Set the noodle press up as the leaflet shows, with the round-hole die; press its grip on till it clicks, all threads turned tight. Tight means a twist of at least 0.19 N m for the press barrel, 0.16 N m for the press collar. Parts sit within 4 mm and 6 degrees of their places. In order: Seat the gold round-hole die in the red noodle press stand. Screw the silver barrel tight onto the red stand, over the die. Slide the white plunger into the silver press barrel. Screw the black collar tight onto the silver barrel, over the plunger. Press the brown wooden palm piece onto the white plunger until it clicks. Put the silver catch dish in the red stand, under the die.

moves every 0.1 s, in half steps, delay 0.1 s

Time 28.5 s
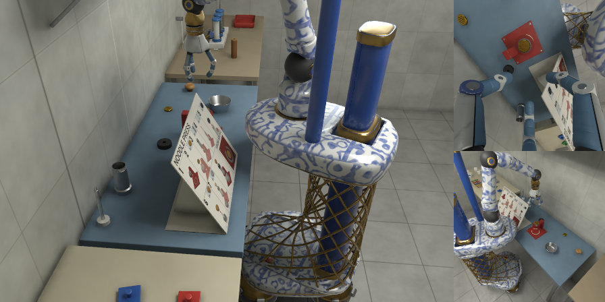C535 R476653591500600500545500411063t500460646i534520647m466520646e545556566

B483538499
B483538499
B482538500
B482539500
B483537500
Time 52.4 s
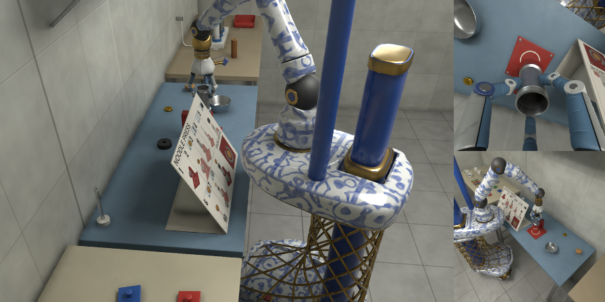C535 R481680607500600500471500404040t500477646i526510646m472519646e528569563

R491498505502618499500
R491498505502618499500i468493485m521480489
R490498507502620499500
R490498509502620499500
R491498511504620499500t500521490i470489485m523484488
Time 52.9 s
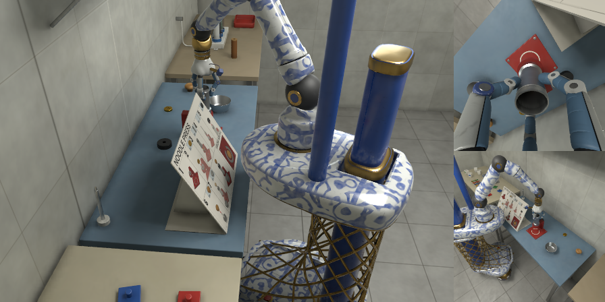C535 R481681606501600499401500484041t500476646i527510646m473517646e522569558

R493498512504618501500
R494498514502618501500
R496498514502618499500
R496498514504618499500
R498498513504620499500i469494486m521485489
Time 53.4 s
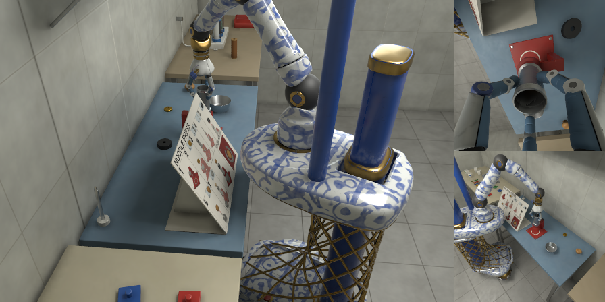C535 R480681606501600499441502581041t500473647i528506646m475516645e517571553

R500498513502620501500
R501498512504618499500i471495487e472510475
R501498512504620499500e469514472
R503498510504618499500i473494487m525488488
R505498509502618499500
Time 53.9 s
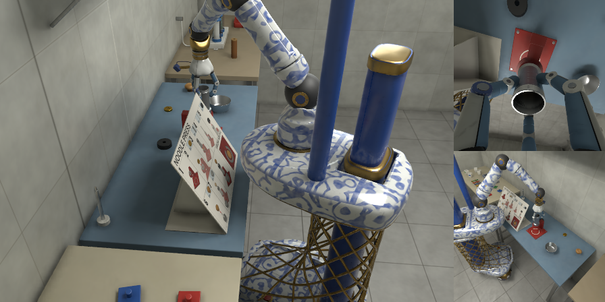C535 R479681607500600499547501588041t500473647i525507646m471514646e510573547

R504498507501618498500
R504498505501620498500i475491487m528488487
R504498505501618498500
R503498503502616499500
R503498503502604499500
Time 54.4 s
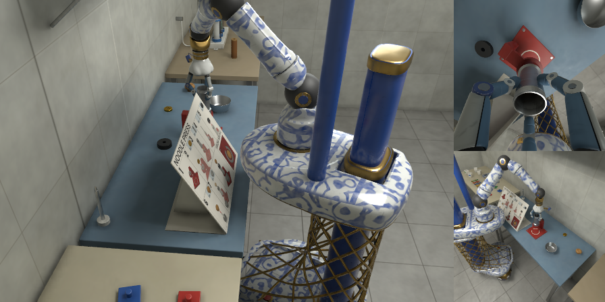C535 R480681607500600499600500498040t500475646i524509646m471517646e503578541

R502498501499590498500e473524479
R502498501499578498500
R500498500500568500500
R500498500500558500500t500520491i473489486m526482486
R500498500500546500500
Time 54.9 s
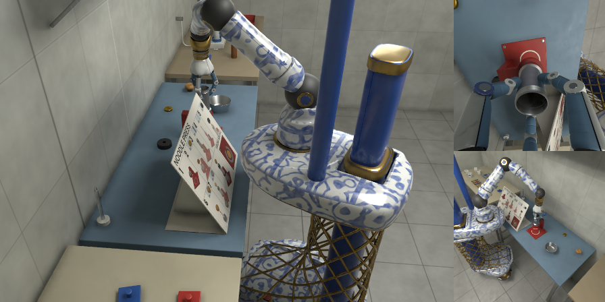C535 R480681608500600500566500425040t500477646i526508646m473520646e497583536

R499498498500528500500i471491486m524480487
hold
Ri469493486m522478487
hold
Rt500515494i478492491m517483492
R500498500500502500500t500505498i491498498m506494498
Rt500499500i501500500m500501500
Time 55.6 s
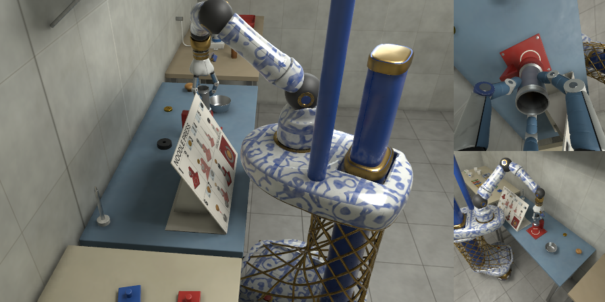C535 R480681608500600500549500413040t500477646i528507646m475521646e495584535

R500498500t500499500i501501500m499501500
R500498500500502500500t500499500m498501500
Rt500498500i500501500m498501500
Rt500493500i503504500m495501500
Rt500489500i504507500m493500500
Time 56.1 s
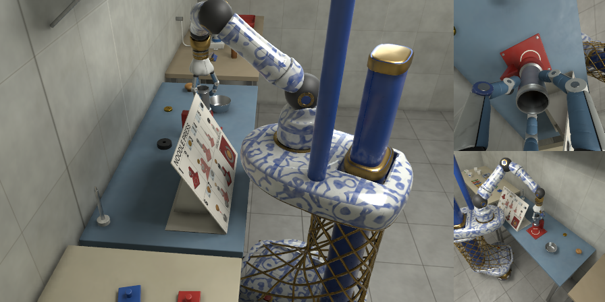C535 R480681608500600500548500412046t500474646i531508647m473523646e495585535

Ri502509500m494498500
Ri500507500m498497500
R502500499500478500500m501497500
R504500499500436500500m502497500
R504500499500410500500
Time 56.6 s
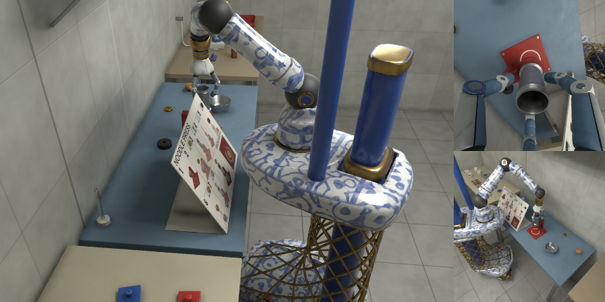C535 R480681608500600500553500415059t500463646i533518647m467520646e496584535

R504498499500406500500
R501498498500426500500t500504500i495498500m503498500
R502498499500464500500m504498500
Rt500504500
R500500500t500504500i496498500m503498500
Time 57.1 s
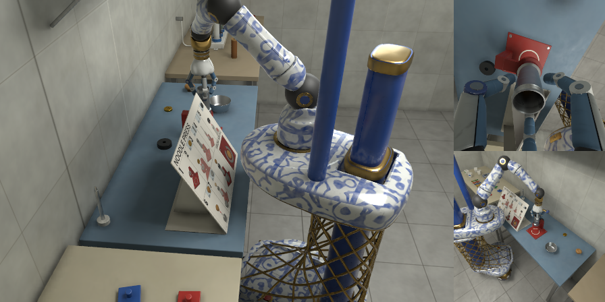C535 R481681607500600500594500467053t500466646i529517647m470517646e501579539

Rt500504500i496498500m500499500
Rt500504500i496497500m499500500
Rt500499500i496497500
Ri496497500
Rt500506498i493496497m508496498
Rt500518493i480488489m522488491
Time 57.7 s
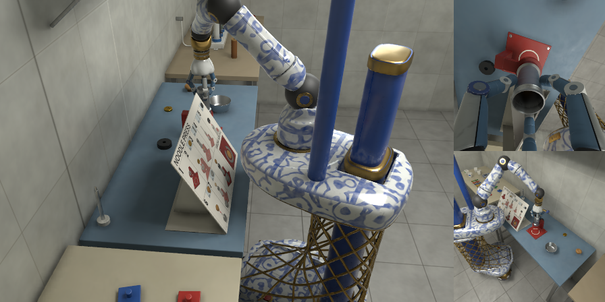C535 R481681607500600500594500466046t500469646i524514647m470517646e501579539

Rt500528487i469482479m533481482
Rt500528486i467481477m534480479
R500498500500502500500m534480480
R500498500500508500500t500527487i468481478
R500498500500520500500
R500498500500536500500
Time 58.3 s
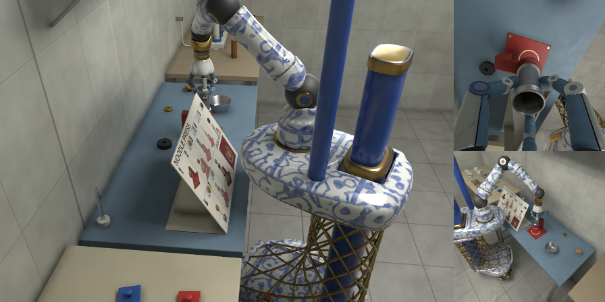C535 R481681607500600500593500464041t500472645i522513646m473517646e501579539

R500498500500550500500
R500498500500556500500i465485478m529476480
R500498500500554500500i463488479m527473481e481516487
R500498500500548500500i462490478m525471481
R500498500500540500500
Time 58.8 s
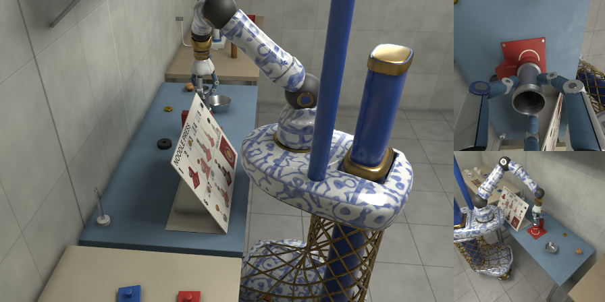C535 R481681607500600500570500429040t500473645i525508645m478522645e497582536

R500498500500532500500i461492478m524468481
R498498499500522500500i463494479m524466480
Ri463497480m523463480
Ri463499480m522462479
Ri463500480m521461479
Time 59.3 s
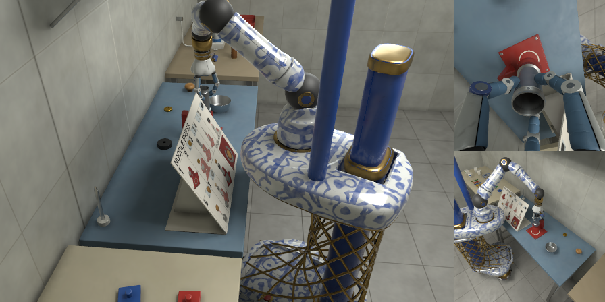C535 R481681607500600500551500414039t500474645i523504645m479524645e496584535

Ri463501480m521460478
Rt500514495i479496491m515478491
R493496498500504500500t500501500i500499500m501500500
Rt500499500i501500500m499500500
R496498499t500499500i500501500m498500500
Rt500498499i499502499m497499500
Rt500497500i499502499m497500500
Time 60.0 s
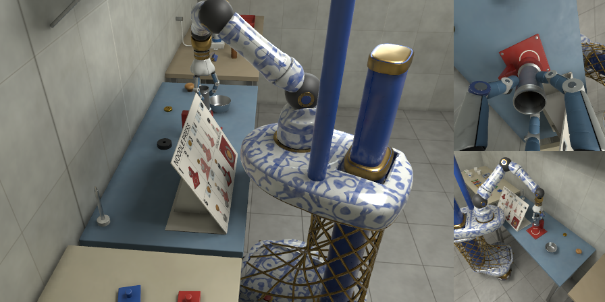C535 R481681607500600500550500413044t500472645i527505646m478527645e495584535

Rt500493501i506508500m493500501
Ri506512500m491496501
Rt500495501i506512501m493494501
R500492500i502507500m497494500
R502476499i500502500
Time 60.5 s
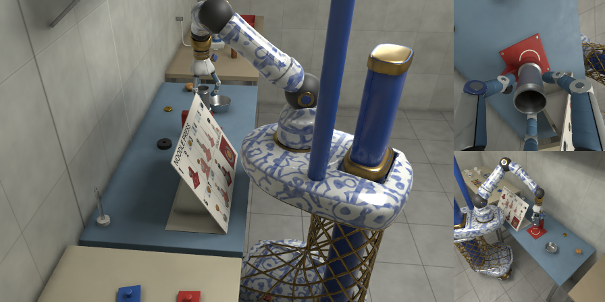C535 R481681607500600500550500413058t500465646i533516646m469523646e495584535

R502458499i499500500m500498500
R499444498
R486444487499498498500t500505500i496499500m503497500
R462458463499492498500t500510500i492496500m508495500
R443472440500478500500t500511500i490495500m510494500
